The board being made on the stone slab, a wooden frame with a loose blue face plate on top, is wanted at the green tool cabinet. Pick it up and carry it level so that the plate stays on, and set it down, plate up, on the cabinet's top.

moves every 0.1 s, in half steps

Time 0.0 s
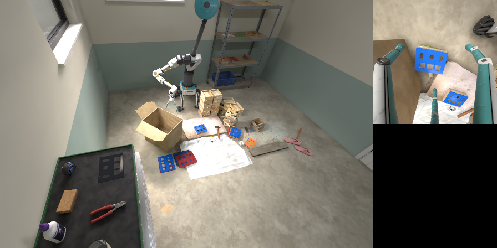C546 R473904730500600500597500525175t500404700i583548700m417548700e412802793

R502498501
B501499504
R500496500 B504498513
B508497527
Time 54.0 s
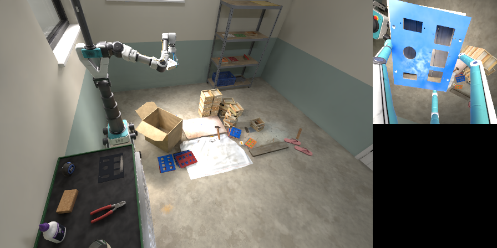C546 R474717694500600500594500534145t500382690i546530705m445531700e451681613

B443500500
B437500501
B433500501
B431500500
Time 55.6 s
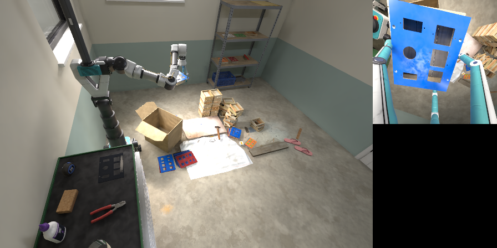C546 R501716622501600500595499531145t500382690i546530705m445531700e477680539

B485471444
B482466434
B480464430
B480465431
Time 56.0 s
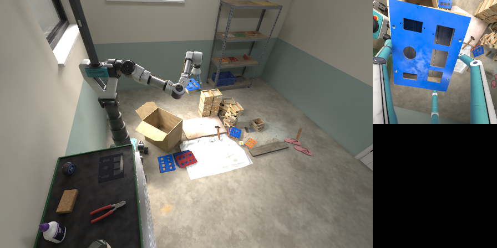C546 R537718582500600500599500511145t500382690i546530705m445531700e493680511

B482469437
B485475447
B489482461
B494490479
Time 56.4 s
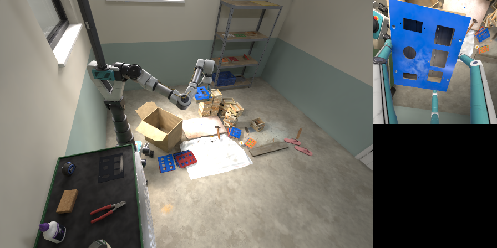C546 R554718551500600501600500497145t500382690i546530705m445531700e502681483

B498497491
B500500491
B501500483
B502499473
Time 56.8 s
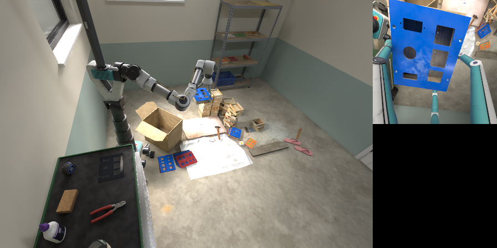C546 R554716544501600500600499493145t500382690i546530705m445531700e501681478

B501498463
B501498455
B501498447
B501498439
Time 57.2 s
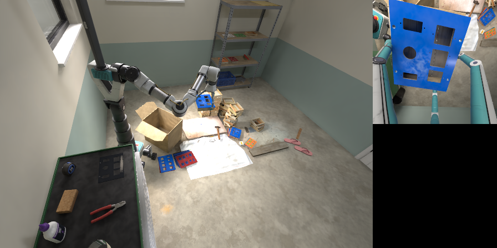C546 R558717522500600500598500482145t500382690i546530705m445531700e497680462

B501499433
B501499427
B501498423
B501498419
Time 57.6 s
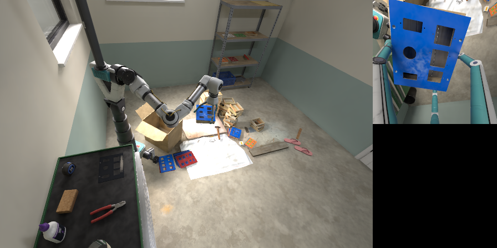C546 R556717477500600501591500459145t500382690i546530705m445531700e484681436

B501498416
B502498415
B502497415
B501498416
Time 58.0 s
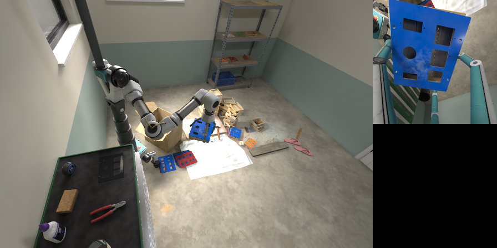C546 R545717438500600501580500441145t500382690i546530705m445531700e463681410

B501498417
B501498420
B502498424
B501498429
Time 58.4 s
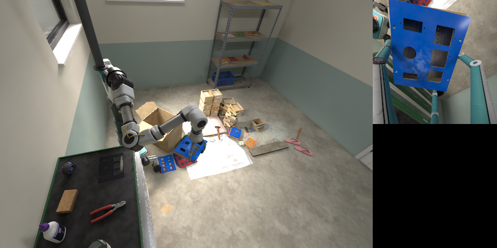C546 R521717394501600501562500422145t500382690i546530705m445531700e438681391

B501499435
B501499442
B501499450
B501498458
